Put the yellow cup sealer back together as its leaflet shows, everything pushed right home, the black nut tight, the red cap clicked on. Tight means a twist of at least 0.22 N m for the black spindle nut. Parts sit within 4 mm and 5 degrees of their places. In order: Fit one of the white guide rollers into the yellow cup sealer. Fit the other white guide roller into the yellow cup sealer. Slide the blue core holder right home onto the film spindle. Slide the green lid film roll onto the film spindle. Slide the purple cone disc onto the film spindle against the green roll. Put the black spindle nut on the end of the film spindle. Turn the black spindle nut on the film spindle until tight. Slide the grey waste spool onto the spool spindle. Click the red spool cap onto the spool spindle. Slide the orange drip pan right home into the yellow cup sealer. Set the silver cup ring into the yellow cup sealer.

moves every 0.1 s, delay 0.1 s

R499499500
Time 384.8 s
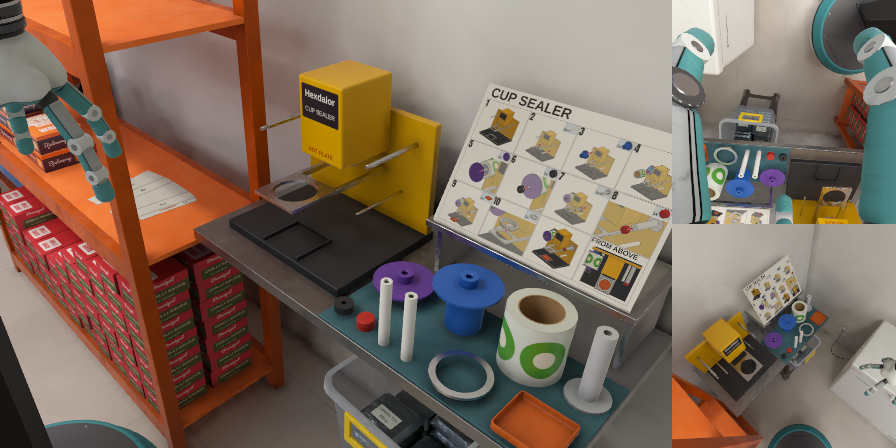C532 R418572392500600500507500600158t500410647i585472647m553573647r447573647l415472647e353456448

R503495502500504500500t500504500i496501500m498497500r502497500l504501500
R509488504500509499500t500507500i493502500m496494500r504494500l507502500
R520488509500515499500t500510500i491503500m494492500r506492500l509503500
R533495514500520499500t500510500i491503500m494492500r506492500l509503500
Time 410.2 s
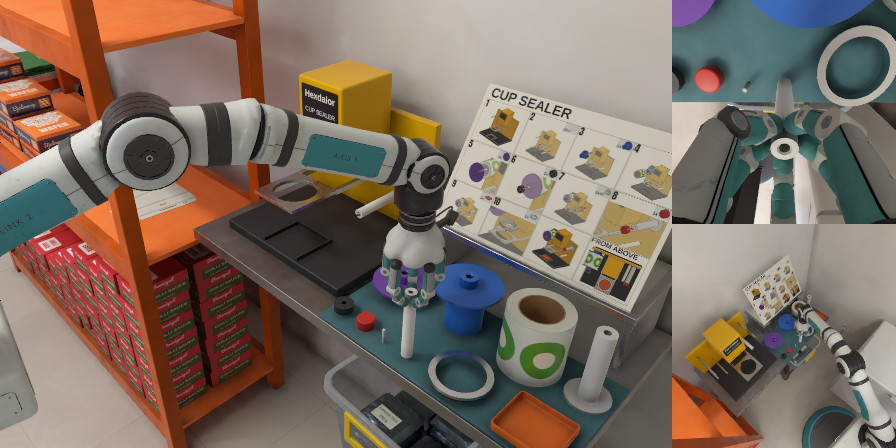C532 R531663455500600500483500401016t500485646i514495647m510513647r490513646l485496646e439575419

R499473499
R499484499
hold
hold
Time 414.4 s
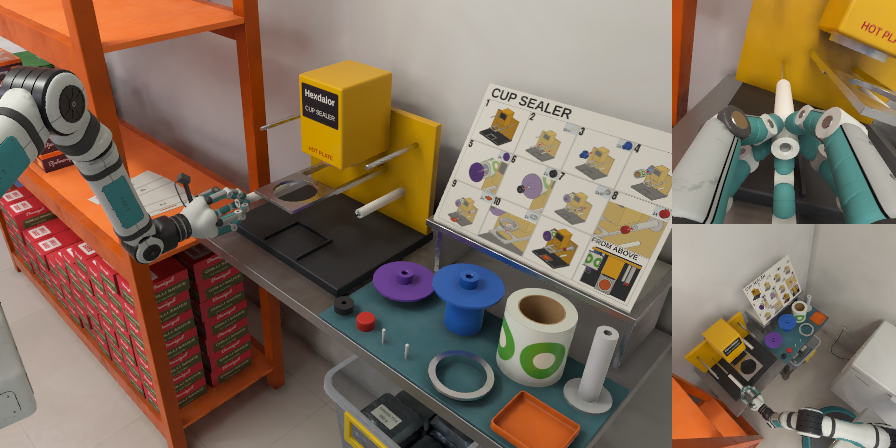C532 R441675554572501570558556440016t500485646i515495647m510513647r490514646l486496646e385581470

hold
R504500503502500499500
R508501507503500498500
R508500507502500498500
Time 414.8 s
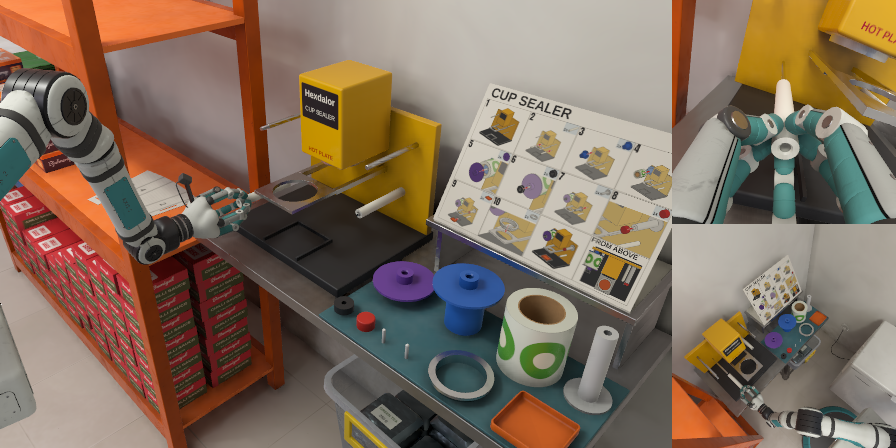C532 R442675555572499569558556441016t500485646i515495647m510513647r490514646l486496646e386582470

R506499505
R505498504
R505498503
R503498502
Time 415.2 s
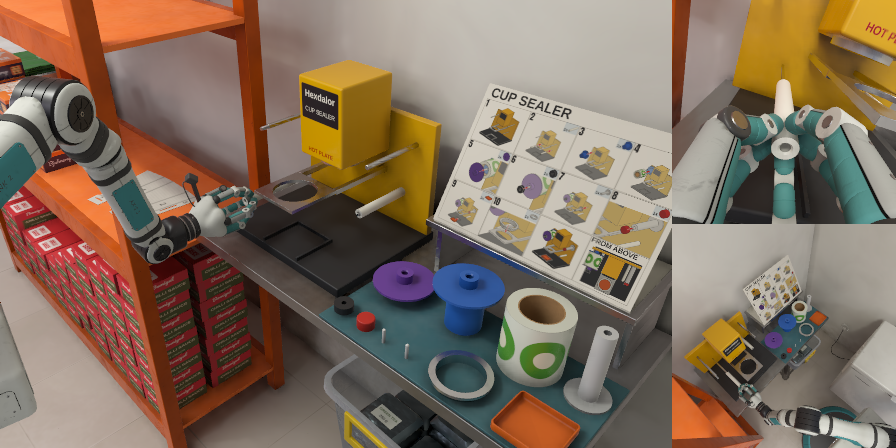C532 R445675558572497569559556441016t500485646i515495647m510513647r490514646l486496646e387585471

hold
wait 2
Ri484510489m488484488r513486489l516503491
R502499500
R514499512
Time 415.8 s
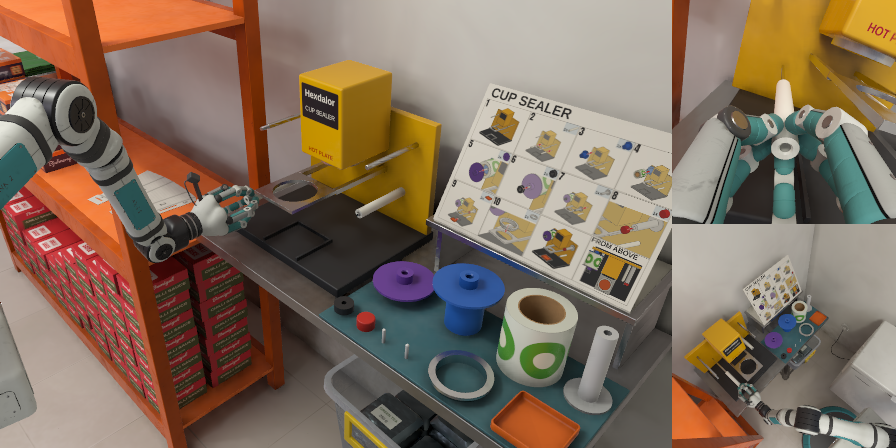C532 R445675558572497570559556441016t500485646i515495647m510513647r490514646l486496646e388586471

R527498524
R532498529
R532498530
R532498530
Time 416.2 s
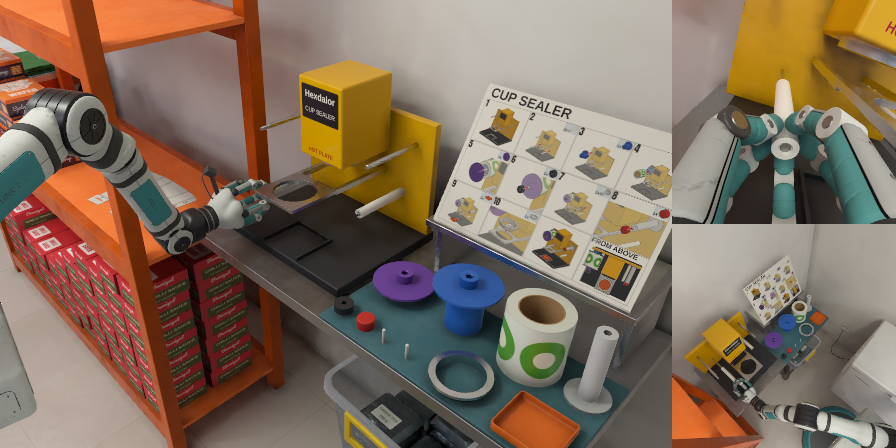C532 R455675567572497569559556441016t500485646i515495647m510513647r490514646l486496646e392592471

R531498528
R526498523
R520499517
R513499511
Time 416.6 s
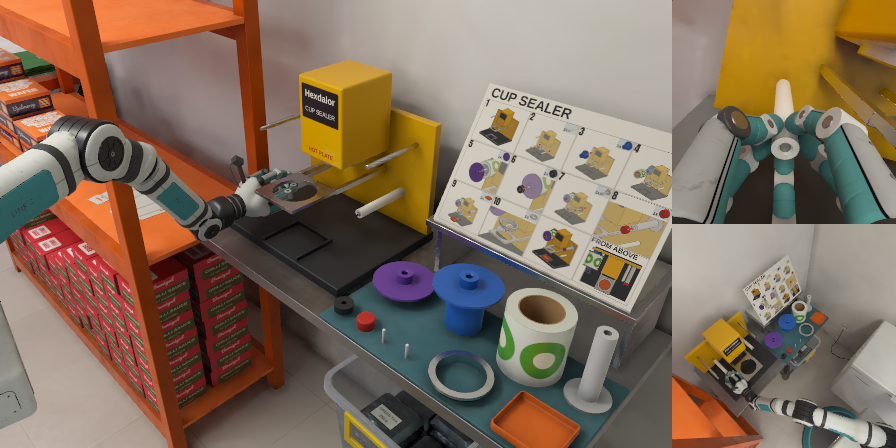C532 R468675580572497569559556441016t500485646i515495647m510513647r490514646l486496646e397603471

R508499506
R504498502
hold
hold
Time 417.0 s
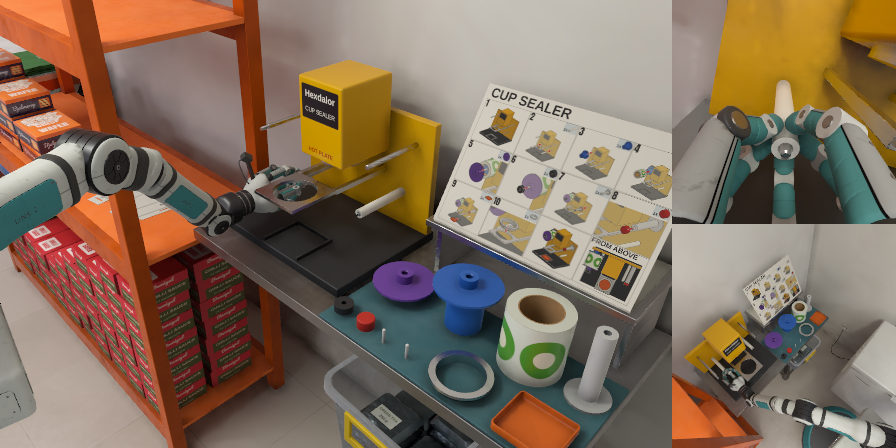C532 R472675584572497569559556441016t500485646i515495647m510513647r490513646l486496646e398608471

R502499500t500506497i492505495m493492495r507493495l508502496
R501499500t500501500i499500500m500499500r500499500l501500500
Rt500499500i501500500m500501500r500501500l499500500
Rr500501500
Rt500499499i500500499m500500499r500501499l499500499
Ri501500499m500500499r499501499
R500498498t500495500i505499500m503504500r497504500l495498500
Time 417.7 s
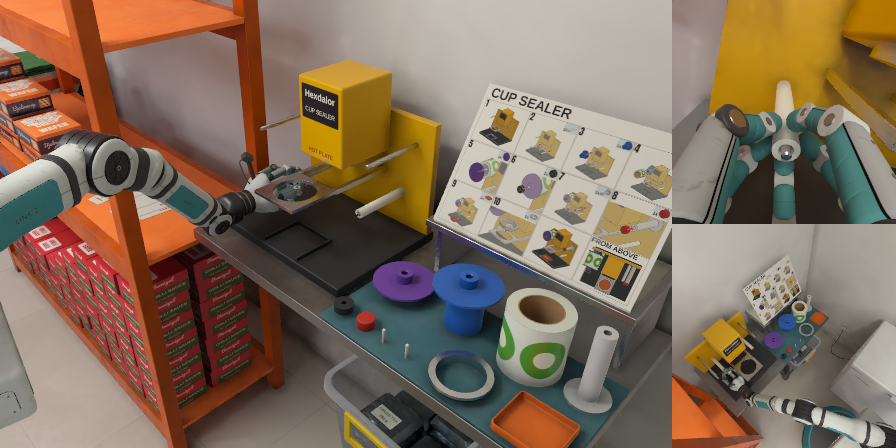C532 R472676584572497569559556441020t500483647i517494647m511515647r489515646l484495646e398608471

Rt500490500i509498500m505507500r495507501l492497501
Rl492497501
Rt500495500i504499500m502504500r498503500
Rt500499500m500501500
